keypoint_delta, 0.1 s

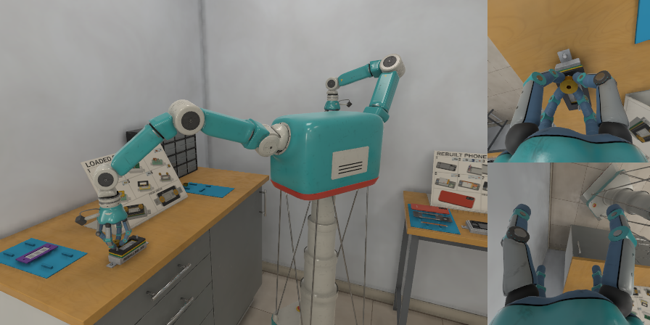R 475 229 1637, 0 100 0, -87 0 -49, 126, tips 0 -73 123, 72 0 123, 0 72 123, -72 0 123. L -403 472 829, 0 100 -1, -100 0 -5, 20, tips 0 17 121, 17 0 122, 0 -16 122, -16 0 122. Base. Camera 536, 0 26 97, 100 2 0

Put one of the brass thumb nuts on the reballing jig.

R500500500i500500500 L500502500514500501485500500t500490495i484503492m500516492r516500492
